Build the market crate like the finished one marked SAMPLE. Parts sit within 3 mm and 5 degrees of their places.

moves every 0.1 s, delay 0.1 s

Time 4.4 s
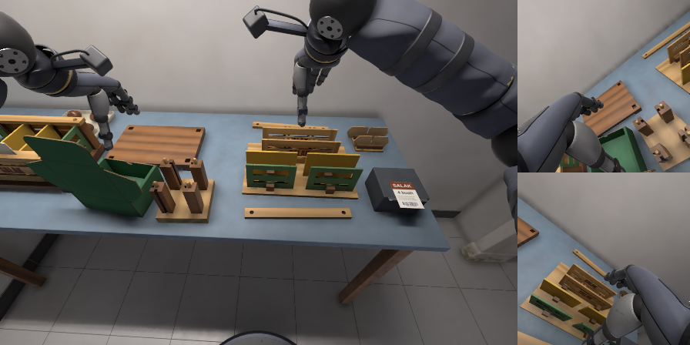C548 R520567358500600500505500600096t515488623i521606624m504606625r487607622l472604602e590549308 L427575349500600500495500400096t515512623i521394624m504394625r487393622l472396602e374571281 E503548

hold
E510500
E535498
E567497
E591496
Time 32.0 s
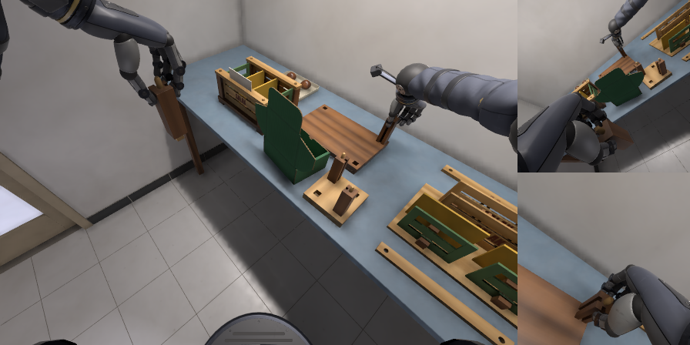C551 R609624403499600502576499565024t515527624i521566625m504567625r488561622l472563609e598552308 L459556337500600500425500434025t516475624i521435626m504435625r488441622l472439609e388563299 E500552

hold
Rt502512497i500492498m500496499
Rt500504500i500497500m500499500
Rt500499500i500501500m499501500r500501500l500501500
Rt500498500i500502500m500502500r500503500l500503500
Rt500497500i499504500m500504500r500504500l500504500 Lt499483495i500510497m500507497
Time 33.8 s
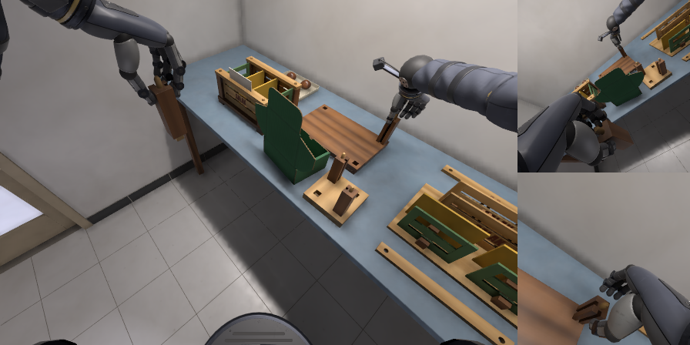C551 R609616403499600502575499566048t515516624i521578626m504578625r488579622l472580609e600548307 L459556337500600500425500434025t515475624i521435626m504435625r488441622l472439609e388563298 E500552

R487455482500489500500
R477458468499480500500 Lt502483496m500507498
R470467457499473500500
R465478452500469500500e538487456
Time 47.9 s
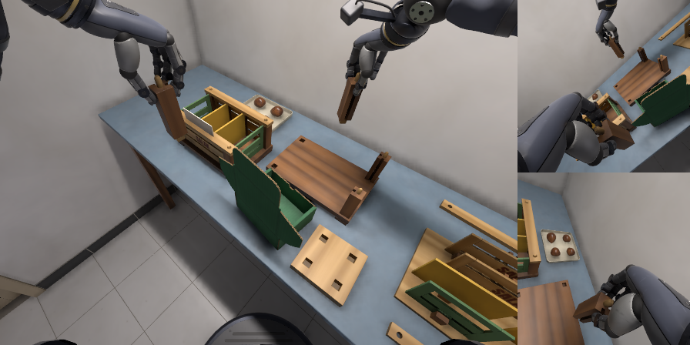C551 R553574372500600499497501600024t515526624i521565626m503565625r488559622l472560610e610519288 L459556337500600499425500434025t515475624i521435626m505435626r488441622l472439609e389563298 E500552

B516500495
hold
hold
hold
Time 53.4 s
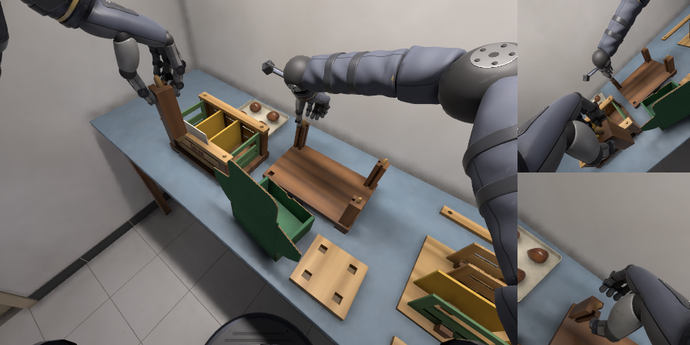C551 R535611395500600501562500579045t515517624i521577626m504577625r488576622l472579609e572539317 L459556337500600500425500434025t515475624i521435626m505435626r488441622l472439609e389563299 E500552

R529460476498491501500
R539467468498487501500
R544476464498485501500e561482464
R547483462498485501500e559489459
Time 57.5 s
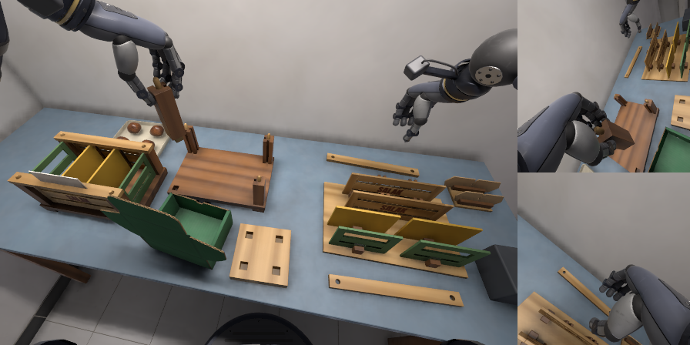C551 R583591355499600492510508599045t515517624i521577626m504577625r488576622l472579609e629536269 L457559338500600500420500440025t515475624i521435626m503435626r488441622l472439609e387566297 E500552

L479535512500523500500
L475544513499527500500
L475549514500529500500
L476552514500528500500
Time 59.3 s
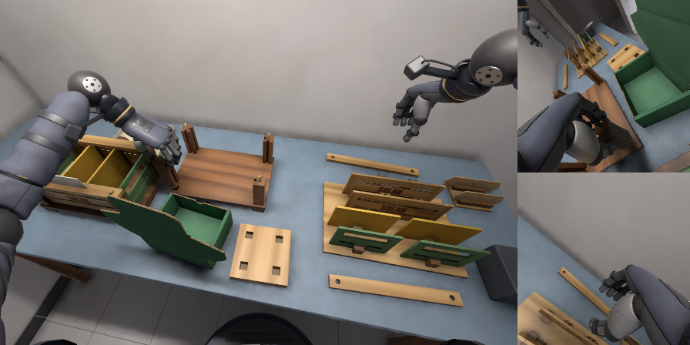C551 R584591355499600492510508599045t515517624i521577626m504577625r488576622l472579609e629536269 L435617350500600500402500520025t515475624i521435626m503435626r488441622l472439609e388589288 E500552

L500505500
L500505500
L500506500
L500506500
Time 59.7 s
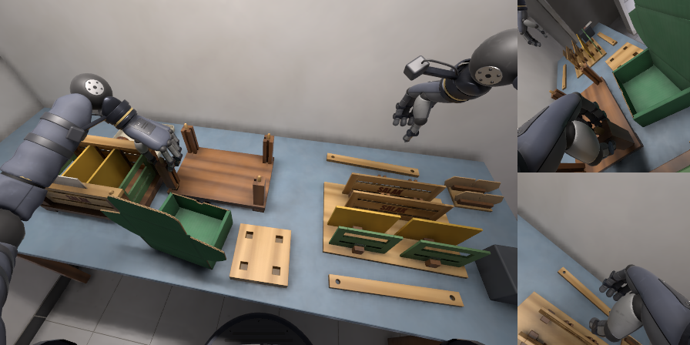C551 R583591355499600492510508599045t515517624i521577626m504577625r488576622l472579609e629536269 L435620350500600500402500521025t515475624i521435626m503435626r488441622l472439609e388590287 E500552

L500506500
L500506500
L500507499
L500507499
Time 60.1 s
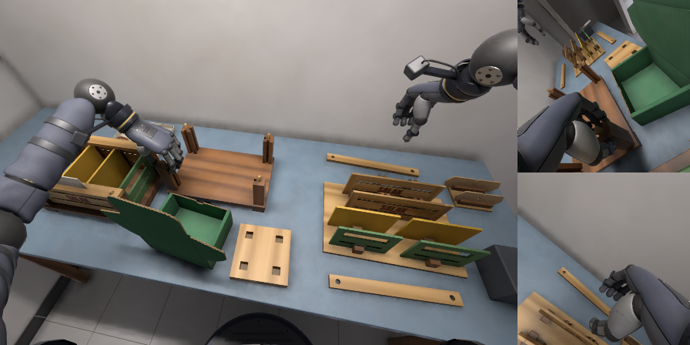C551 R584591355499600492510508599045t515517624i521577626m504577625r488576622l472579609e629536269 L435622350500600500402500521025t515475624i521435626m503435626r488441622l472439609e389591287 E500552

hold
hold
Rt500504500i500495499m500496500r500495500l500497500 L500501500t500488497i500508498m501505498
Rt500505500i500494499m500495500r500494500l500496500 Lt500496499i500503499m500502499
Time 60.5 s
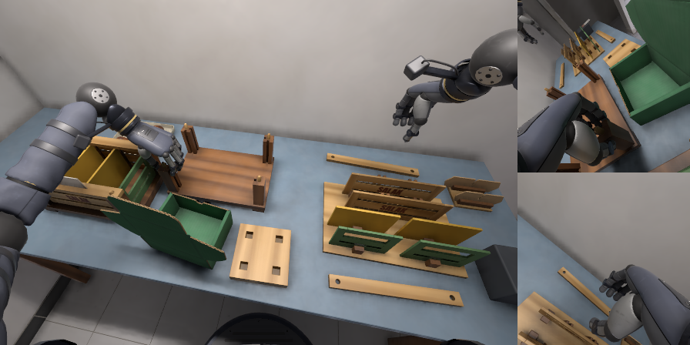C551 R583591355499600492510508599043t515518624i521576625m504576625r488575622l472578609e629536269 L435624350500600500402500521025t515475624i521435626m504435626r488441622l472439609e389591287 E500552

Ri500495500r500494500l500496500 Lt500501500i500499500m500499500r500499500l500499500
Rt500504500i500497500m500495500l500496500 Lt500502500i500498500m500498500r500497500l500497500
Rt500503500i500497500l500496500 Lt500503500i500497500m500497500r500496500l500496500
Rt500501500i500501500m501500500 Lt500504500i500496500m500496500r500495500l500495500
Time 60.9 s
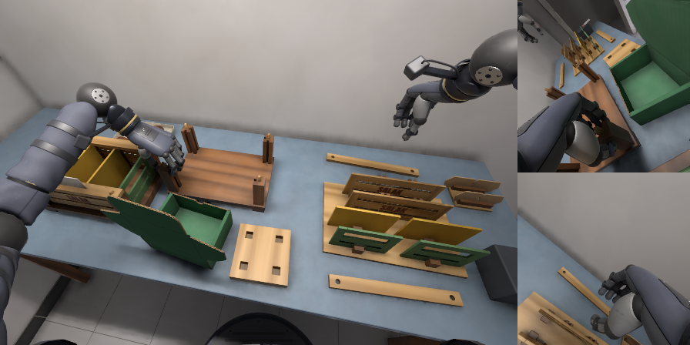C551 R584591355499600492510508599032t515523624i521570625m504569625r488570622l472573609e629536269 L435624350500600500402500521030t515478624i521432626m504433626r488439622l472437609e389591287 E500552

Rt500504500i500498500m501500500 Lt500507500i500491500m500491500r500486500l499485500
Rt500502500i500499500m500499500 Lt500504500r500486500l500487500
Rt500503500 Ll501490500
Rt500499500i500501500m500501500
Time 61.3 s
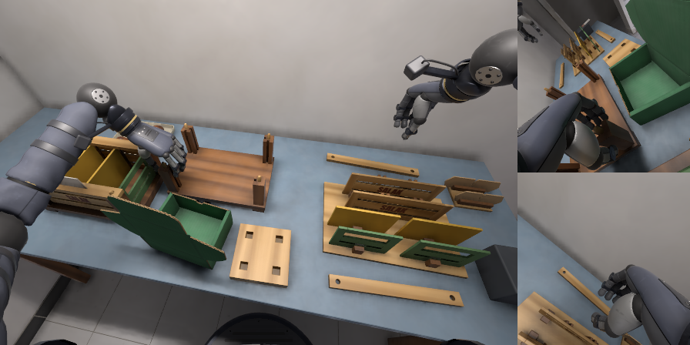C551 R584591355499600492510508599028t515526624i521569625m504569625r488569622l472571609e629536269 L435624350500600500402500521044t515483624i521424626m504424626r488424622l472422609e389591287 E500552

Rt500504499i500498500m500499500 L500498500l500499500
Rt500499500i500499500m500499500 L500489500
R501501499t500499500m500499500 L499478499
R504508495 L497467498
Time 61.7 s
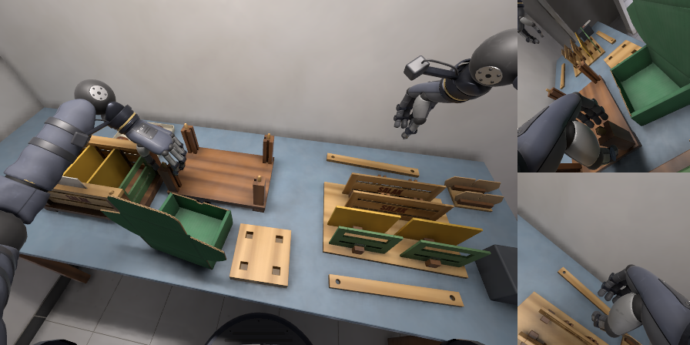C551 R584591355499600492510508599027t515526624i521568625m504568625r488569622l472571609e630536269 L435619350500600500402500521045t515483624i521424626m504424626r488423622l472421609e388590287 E500552

R509517489 L492460497500501501500
R515529484 L477459492500502502500e485476498
R519540480 L461462486501504503500e474467489
R517550480 L451468482501505503500e469464480
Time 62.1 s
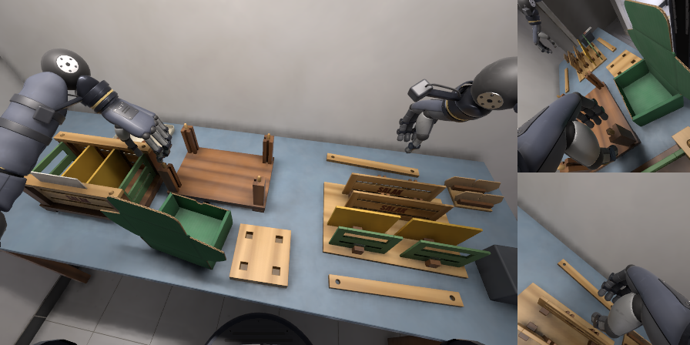C551 R589603349499600492510508599028t515525624i521568625m504568625r488569622l472571609e633542262 L425602347497600501403497524045t515483624i521424626m504424626r488423622l472421609e381580286 E500552

R513554484 L448474480501505503500e471465477
R507553491e502519497 L450479482500504503500e477471477
R503547497e500517505 L456484485500504503500e483476481
R501535500 L468489489500503502500e489484486
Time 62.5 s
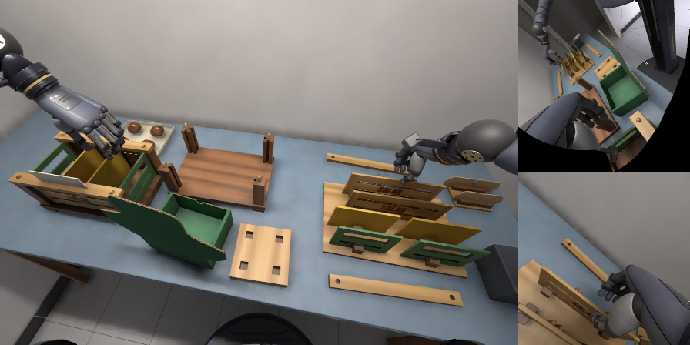C551 R593626344499600491511509599028t515525624i521568625m504568625r488569622l472571609e635550260 L404593339493600502405492530045t515483624i521424626m504424626r488423622l472421609e371567277 E500552

R499522501 L480493493500502502500
R499510500 L490497496
R500503500
R500500500
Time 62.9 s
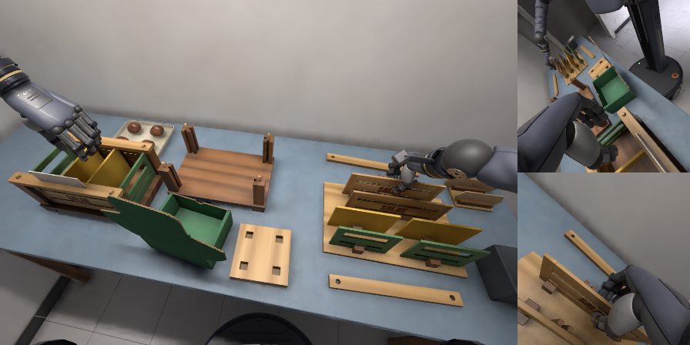C551 R593632344499600492510508599028t515525624i521568625m504568625r488569622l472571609e634551262 L399591337491600503406491532045t515483624i521424626m504424626r488423622l472421609e370564274 E500552

hold
Rt500505500i500498500m500497500r500496500l500496500
Rt499502501i501497500
Rt499503501m499496499
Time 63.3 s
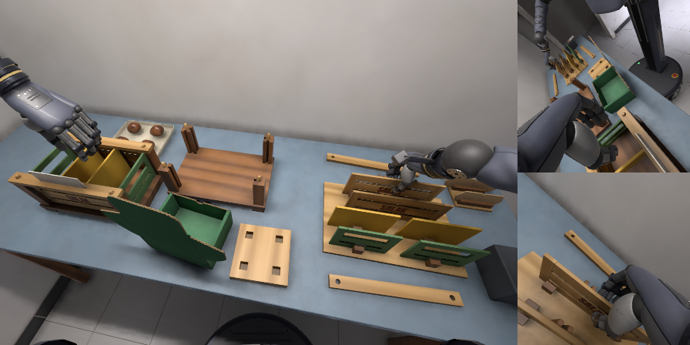C551 R593632344499600492510508599023t515528624i521566625m504566625r488566622l472568609e634551262 L399591337491600502406491532045t515483624i521424626m504424626r488423622l472421609e370564274 E500552

Rt500504501i501498500m500496499 L500500500
Rt501505500i500498500m500496499
Rt501506499i500498500m500496499
Rt501507499i500497500m500496499
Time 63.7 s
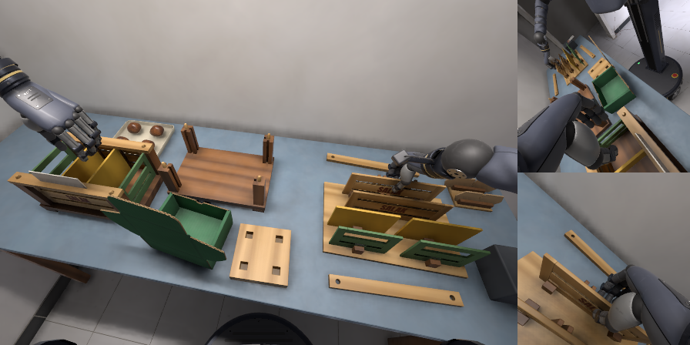C551 R593632344499600492510508599015t515533625i522563625m504561624r488565622l472568609e634551262 L399591337491600502406491532045t515483624i521424626m504424626r488423622l472421609e370564274 E500552

Ri500497500
Rt501505500i500497500m500496500
Ri499496499m500496499
Rt500503500i499496499m500496499
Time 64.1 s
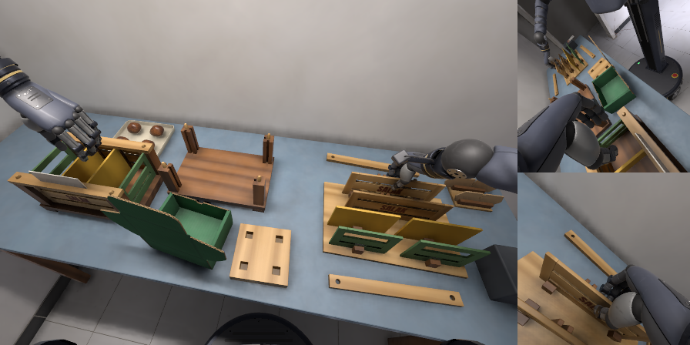C551 R593632344499600492510508599005t516538625i522559625m504557623r488565622l472568609e634551262 L399591337491600502406491532045t515483624i521424626m504424626r488423622l472421609e370564274 E500552

Rt500505499i500496499m501495498
Rt499506498i500496499
R500498500t498504499i500496499m501495498
R500490500i500495498m500495497
R500479500t497503498
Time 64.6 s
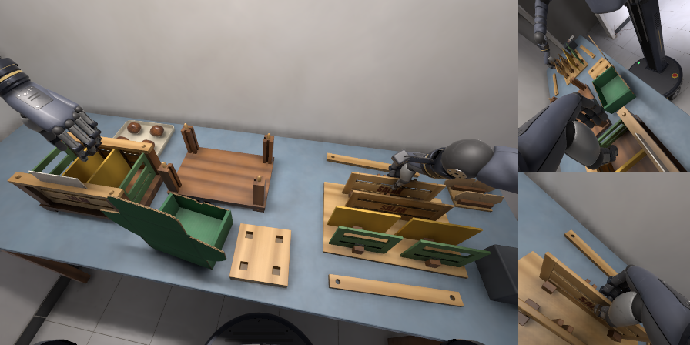C551 R593631344499600492510508599002t516538625i521556624m505555623r488565622l472568609e634551261 L399591337491600502406491532045t515483624i521424626m504424626r488423622l472421609e370564274 E500552

R500468500t498503499i499495498m500495497
R498459500
R487452500
R475450500
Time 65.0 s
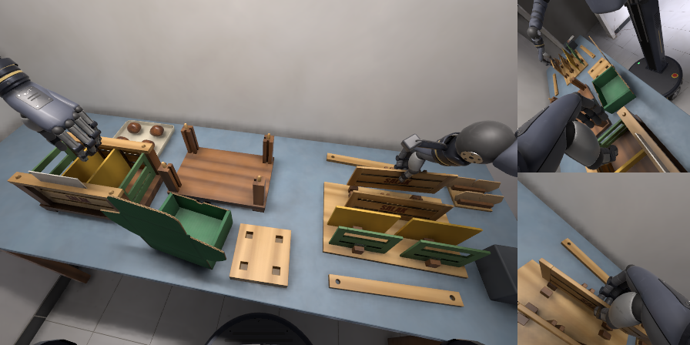C551 R592616344499600492511508599002t514535625i521554623m505552621r488565622l472568609e635549258 L399591337491600502406491532045t515483624i521424626m504424626r488423622l472421609e370564275 E500552

R461456500e494482518
R451463500e488477529
R446469501
R444474501
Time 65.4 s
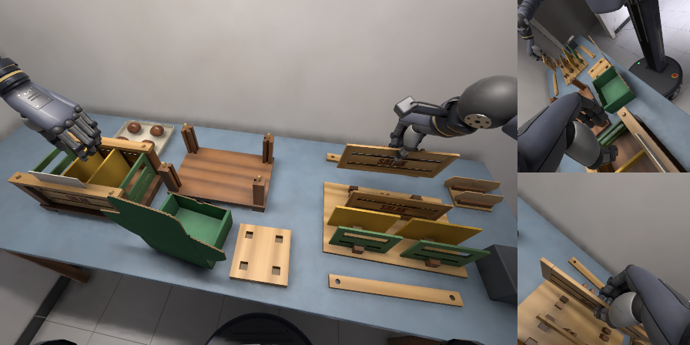C551 R575597344499600492511508599002t514535625i521553623m505552621r488565622l472568609e630540270 L399591337491600502406491532045t515483624i521424626m504424626r488423622l472421609e370564275 E500552

R443478501
R442480500e470475540
R441482500e464474540
R440483501e460476538
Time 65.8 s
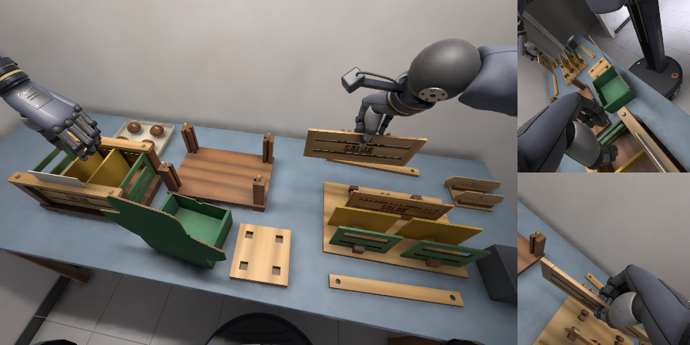C551 R549588344499600492510508599002t514535625i521553623m505552621r488565622l472568609e617530287 L399591337491600502406491532045t515483624i521424626m504424626r488423622l472421609e370564274 E500552

R440484501500499501500e456479535
R440485500e453481532
R440486500e449482529
R439488500
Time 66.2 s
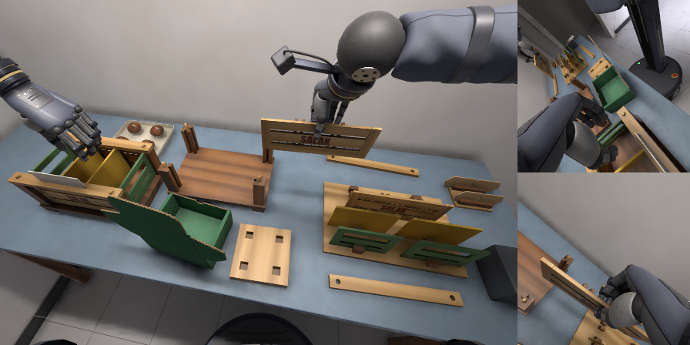C551 R523582345499600492510508599002t514535625i521553623m505552621r488565622l472568609e596521302 L399591337491600502406491532045t515483624i521424626m504424626r488423622l472421609e370564274 E500552

R439490501
R439492501
R439494501e442493514
R439498500e441496510
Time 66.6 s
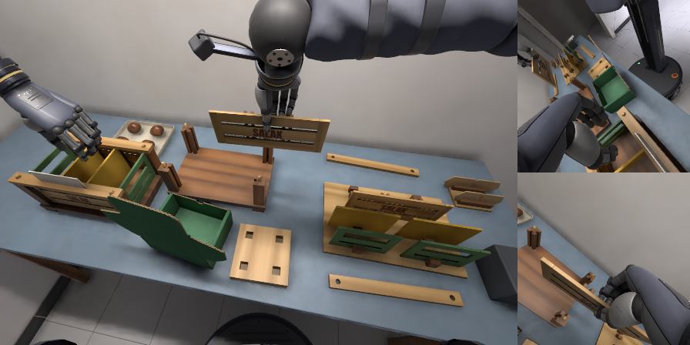C551 R496578345499600491510509599002t514535625i521553623m505552621r488565622l472568609e571518310 L399591337491600502406491532045t515483624i521424626m504424626r488423622l472421609e370564274 E500552

R440505500e441503508
R444515500e445510507
R460527500e461522509
R477534500e479536512
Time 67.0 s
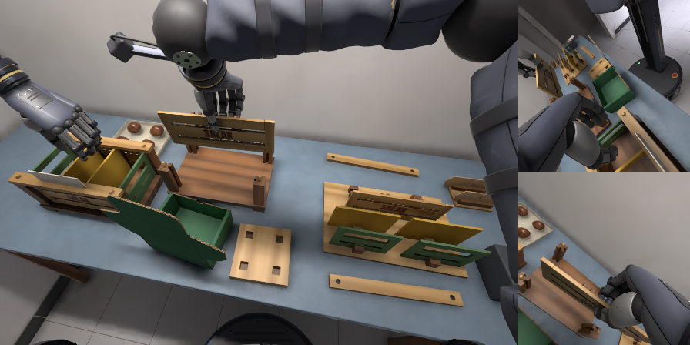C551 R471582345499600491510509599002t514535625i521553623m505552621r488565622l472568609e548522314 L399591337491600503406491532045t515483624i521424626m504424626r488423622l472421609e370564274 E500552

R491530501e493539512
R499521501e500529508
R502511500e502515504
Re502507502
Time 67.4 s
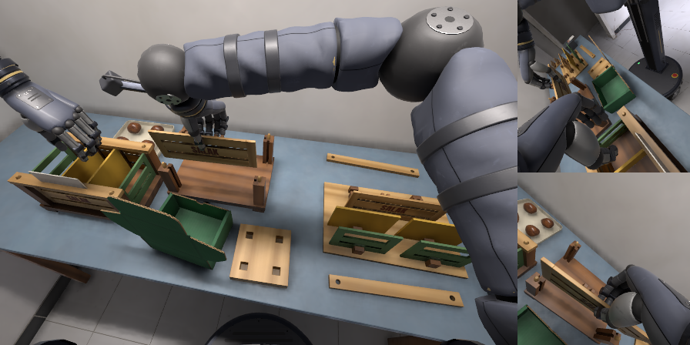C551 R467593345498600492510509599002t514535625i521553623m505552621r488565622l472568609e546535317 L399591337491600502406491532045t515483624i521424626m504424626r488423622l472421609e370564274 E500552

hold
hold
R500502501497500501500
R500504501493501502500e502511502
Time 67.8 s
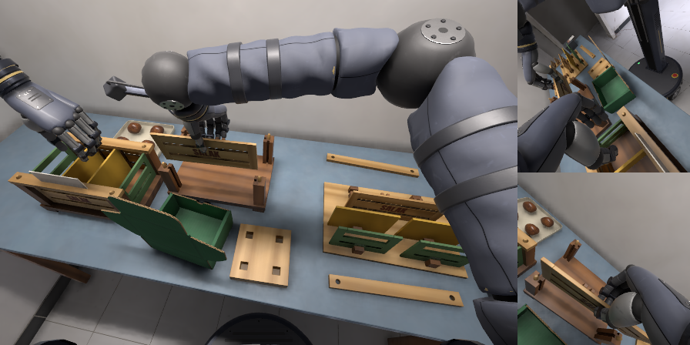C551 R467594345498600491510509599002t514535625i521553623m505552621r488565622l472568609e547536318 L399591337491600502406491532045t515483624i521424626m504424626r488423622l472421609e370565274 E500552

R500507501492501503500e503519504
R500510502492501503500e504518503
R500512501e501514502
R500512500
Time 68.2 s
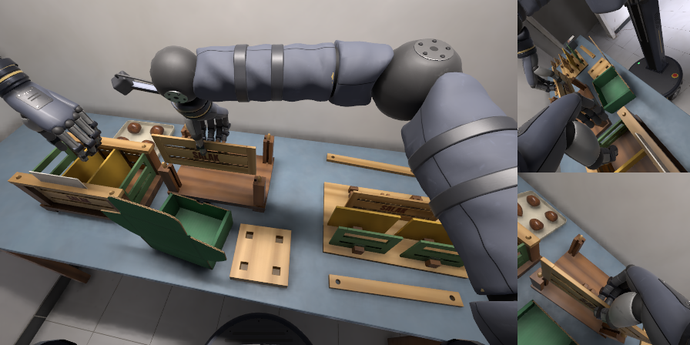C551 R467597346494598480511520597002t514535625i521553623m505552621r488565622l472568609e548543319 L399591337491600502406491532045t515483624i521424626m504424626r488423622l472421609e370564274 E500552

R500508499500500500500
R500504499
R500502500
R500503500
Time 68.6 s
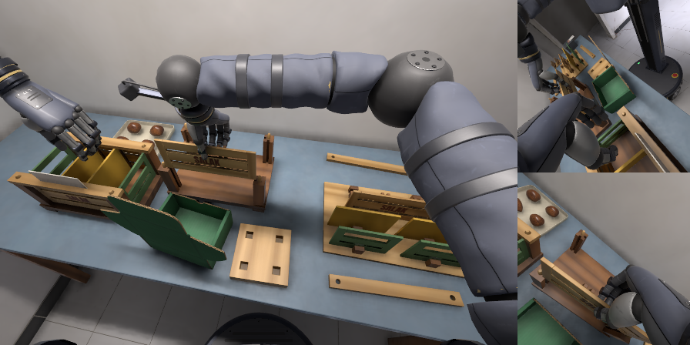C551 R467600345494598480511521597002t514535625i521553623m505552621r488565622l472568609e548545319 L399591337491600502406491532045t515483624i521424626m504424626r488423622l472421609e370564274 E500552

R500504500
R500505500
hold
hold
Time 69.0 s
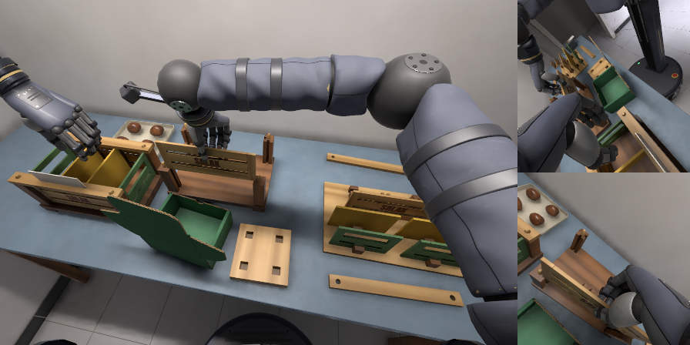C551 R467602346494598480511521597002t514535625i521553623m505552621r488565622l472568609e548546319 L399591337491600502406491532045t515483624i521424626m504424626r488423622l472421609e370564274 E500552

hold
R500510500
R500522500
R501532500e500526501 Le500500500
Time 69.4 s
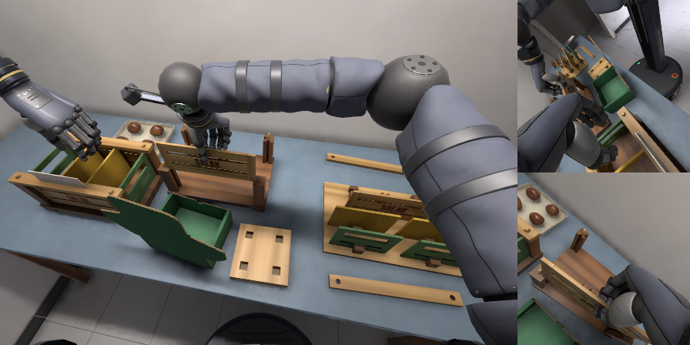C551 R467606346494598480511521597002t514535625i521553623m505552621r488565622l472568609e547548320 L399591337491600502406491532045t515483624i521424626m504424626r488423622l472421609e370564275 E500552

R501536500e501538500
R501536500e501540498
R500533500e498533497
R500525500e498524497
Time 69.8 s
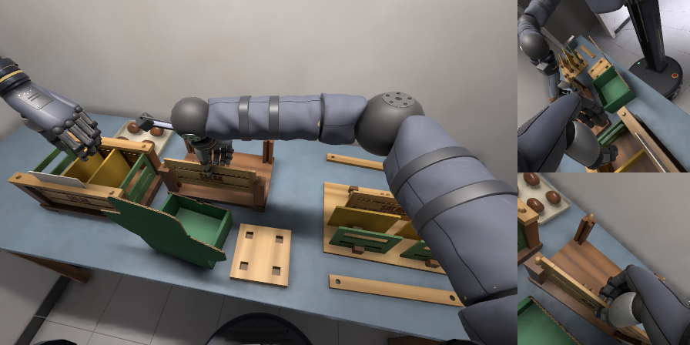C551 R467621346494598480511521597002t514535625i521553623m505552621r488565622l472568609e547564319 L399591337491600502406491532045t515483624i521424626m504424626r488423622l472421609e370565274 E500552

R500516500500500500500e499519497
R500507500
hold
hold
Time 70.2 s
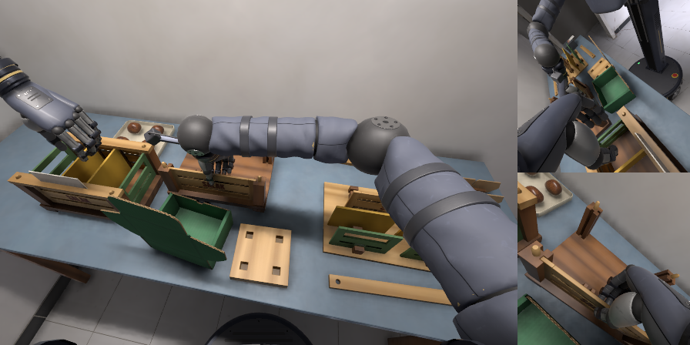C551 R467627346494598480511521597002t514535625i521553623m505552621r488565622l472568609e547569318 L399591337491600502406491532045t515483624i521424626m504424626r488423622l472421609e370564274 E500552

Rt500502500i500498500m500498500
R500499500t500501500i500499500m500499500
R500491500t500499500i500502500m500502500r500502500l500502500
R500480500t500498500i500504500m500504500r500503500l500503500
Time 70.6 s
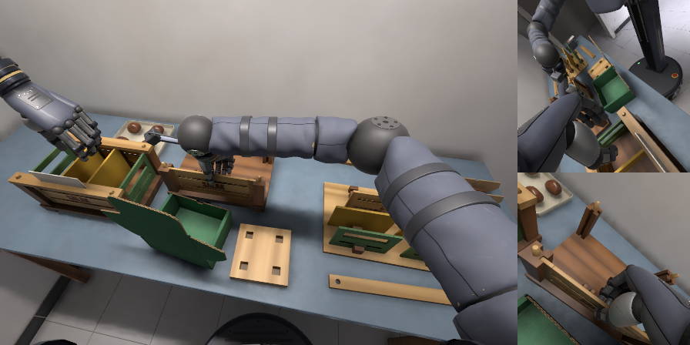C551 R467626346494598479511521597004t514534626i521554623m505552621r488566622l472568609e547568318 L399591337491600502406491532045t515483624i521424626m504424626r488423622l472421609e370564274 E500552

R500467500t500496499i500505500m500504500r500505500l500505500
R503459500t500491499i500509501m500509502r500508500l500508500
R516456501500497500500t501491499i500510502m500511503r500506500e517475504
R531457503501493500500t501495500m500509503r500501500l500501500
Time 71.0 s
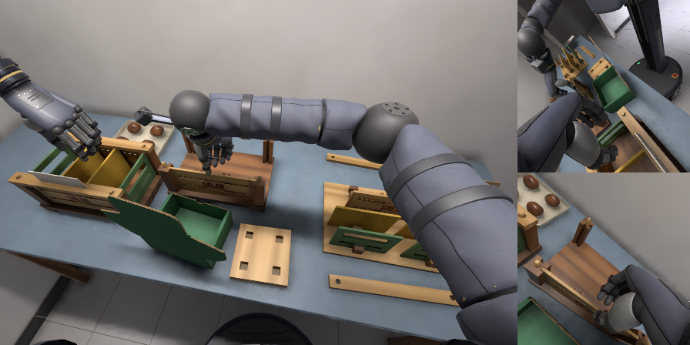C551 R470609346495598480509521597021t514526625i521563624m505562623r488574622l472576610e551560320 L399591337491600502406491532045t515483624i521424626m504424626r488423622l472421609e370564275 E500552

R546467504502491499500t501499500i500504501m500506502r500496500l500496500
R555478505502489499500i500502500r500495500l501495500
R560487505501488499500
R560492505501488500500i500501500e564497484
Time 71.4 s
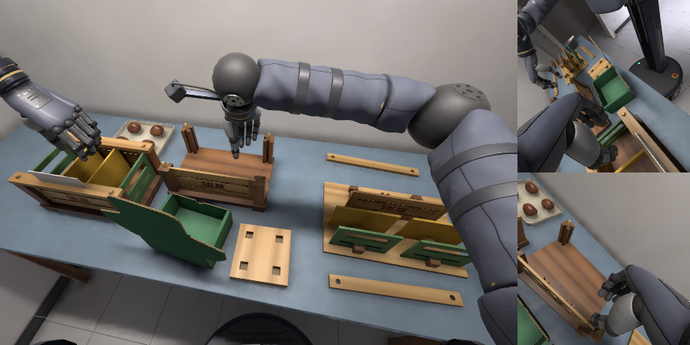C551 R492598348499598482494517598027t515525625i521567625m504567625r488569622l473572610e574555318 L399591337491600502406491532045t515483624i521424626m504424626r488423622l472421609e370564274 E500552

R560496505502488500500e562497479
R561497505502488499500
R561499505502488499500
R561500505502488500500
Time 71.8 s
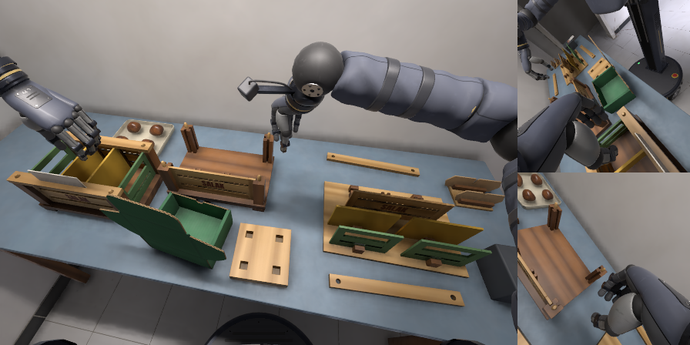C551 R519596351502599486476514596028t515525625i521568625m504568625r488569622l473571610e600555307 L399590337491600503406491532045t515483624i521424626m504424626r488423622l472421609e370564275 E500552

R561503504502488500500
R561503505502487500500e543501460
R560504505502487500500
R560504505502488500500
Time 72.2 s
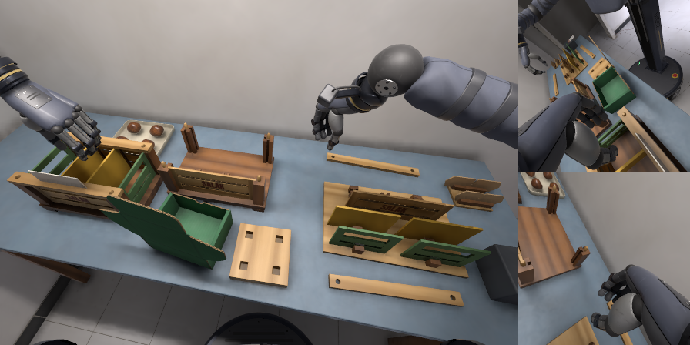C551 R545598353504599490458511590028t515525625i521568625m504568625r488569622l473571610e619557290 L399591337491600502406491532045t515483624i521424626m504424626r488423622l472421609e370564274 E500552

R555504505502489500500
R548503504502490500500
R535503503501493500500
R522501502500496500500
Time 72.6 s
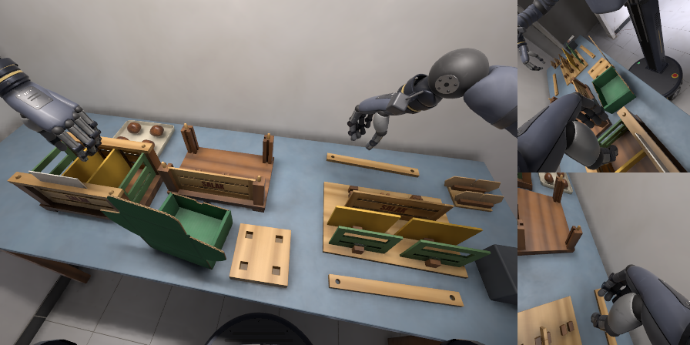C551 R566600355505600493446509584028t515525625i521568625m504568625r488569622l473571610e627558277 L399591337491600502406491532045t515483624i521424626m504424626r488423622l472421609e370564275 E500552

R510500501500498500500
hold
hold
hold
B500500498
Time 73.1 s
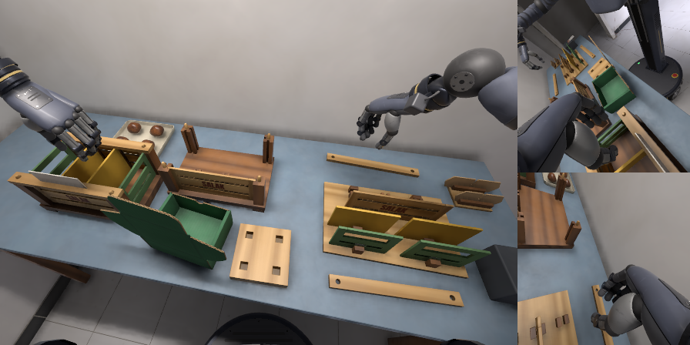C551 R569600355505600493444509583028t515525625i521568625m504568625r488569622l473571610e628558276 L399591337491600502406491532045t515483624i521424626m504424626r488423622l472421609e370564274 E500552

B500500493
B500500486
B500500478
B500500470
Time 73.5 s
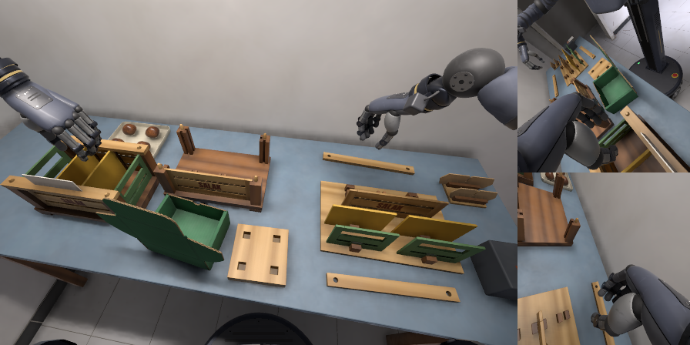C551 R569600355505600493445509583028t515525625i521568625m504568625r488569622l473571610e628558276 L399591337491600503406491532045t515483624i521424626m504424626r488423622l472421609e370564274 E500552

R502500499 L501500501 B500500463
B500500456
L501500500 B500500450
B500500444
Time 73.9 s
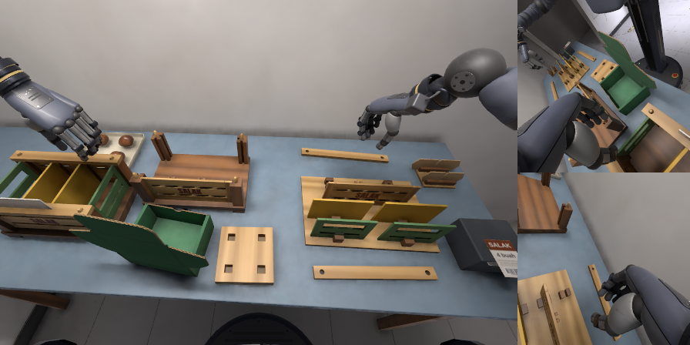C551 R569600355505600493444509583028t515525625i521568625m504568625r488569622l473571610e628558275 L399591337491600502406491532045t515483624i521424626m504424626r488423622l472421609e370565275 E500552

L501499500 B500500439
B500500434
R501500500 B500500430
B500500426
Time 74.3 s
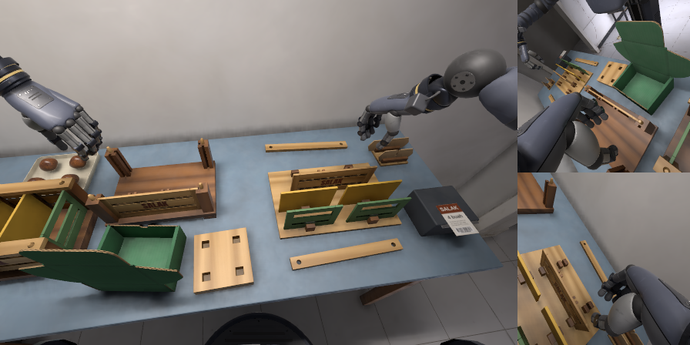C551 R569600355505600493444509583028t515525625i521568625m504568625r488569622l473571610e628558275 L399591337491600502406491532045t515483624i521424626m504424626r488423622l472421609e370564275 E500552

L501500500 B500500423
B500500420
R501500499 B500500418
B500500417
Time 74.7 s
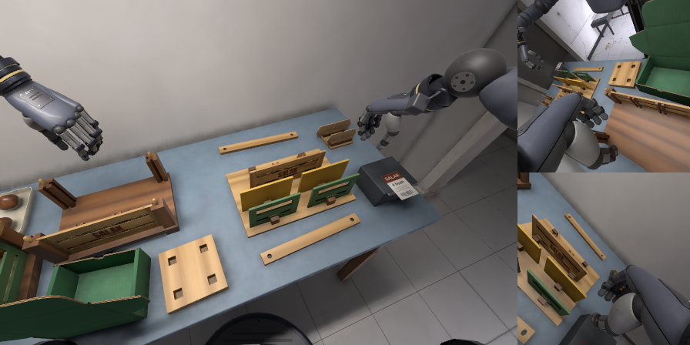C551 R569600355505600493445509583028t515525625i521568625m504568625r488569622l473571610e628558275 L399591337491600502406491532045t515483624i521424626m504424626r488423622l472421609e370565275 E500552

B500500416
B500500416
B500500417
B500500420
